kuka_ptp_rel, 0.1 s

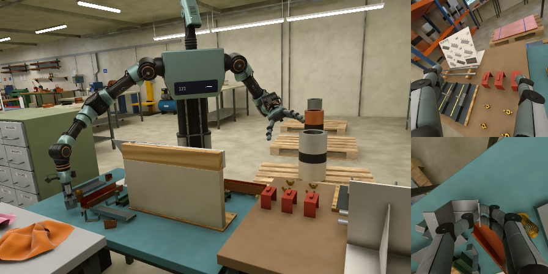R joints -22 60 61 75 -56 129, 251 -666 68, 1 1 -100, -93 -36 -1, 0, tips 0 -7 145, 12 7 147, -12 7 146. L joints -15 35 130 17 -42 76, 535 286 366, 91 -14 -39, -34 -78 -52, 126, tips 0 75 145, 12 -74 147, -12 -74 147. Torso joints 817. Base. Camera 1562 -236 614, -96 18 -23, 20 98 -6

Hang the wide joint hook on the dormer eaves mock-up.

R: PTP_REL {A1 -0.49, A2 1.55, A3 2.07, A4 0.70, A5 -0.96, A6 -3.91}
